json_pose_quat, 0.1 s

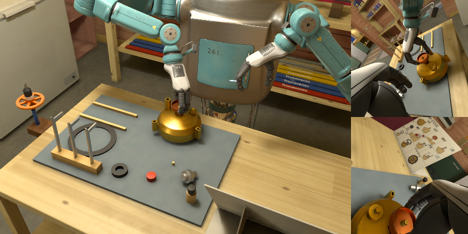R 391 -100 123, 2 -2 -100, 86 50 0, 49, tips 15 11 124, 21 76 125, 4 76 125. L 357 121 226, 0 0 -100, -47 88 0, 71, tips 15 -4 125, 21 -90 125, 4 -90 126. Base. Camera 1243 112 792, -75 -20 -64, -27 96 1
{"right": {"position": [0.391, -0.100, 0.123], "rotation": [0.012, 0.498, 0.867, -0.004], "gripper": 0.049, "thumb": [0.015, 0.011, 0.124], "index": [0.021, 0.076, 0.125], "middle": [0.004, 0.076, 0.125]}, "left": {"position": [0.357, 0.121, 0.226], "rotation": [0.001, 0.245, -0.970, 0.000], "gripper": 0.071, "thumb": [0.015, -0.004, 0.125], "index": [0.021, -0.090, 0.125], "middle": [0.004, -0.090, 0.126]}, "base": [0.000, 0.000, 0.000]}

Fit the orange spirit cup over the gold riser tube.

{"right": {"position": [0.391, -0.100, 0.122], "rotation": [0.012, 0.505, 0.863, -0.005], "gripper": 0.036}, "left": {"gripper": 0.072, "thumb": [0.014, -0.003, 0.125]}}
